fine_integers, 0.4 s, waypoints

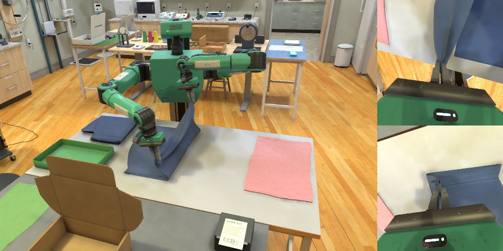R 764 -60 100, 5 19 -98, -26 -95 -20, 6. L 370 92 212, 6 19 -98, -26 -94 -20, 4. Base. Camera 1864 145 854, -88 -4 -47, -3 100 -3
76389,-5955,9991,-29179,3908,-385,647,37003,9233,21209,-29157,3959,-469,404,0,0,0

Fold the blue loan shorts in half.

76388,-6061,9989,-29183,3910,-403,726,36977,9129,21241,-29146,3954,-464,0,-1959,-7295,21
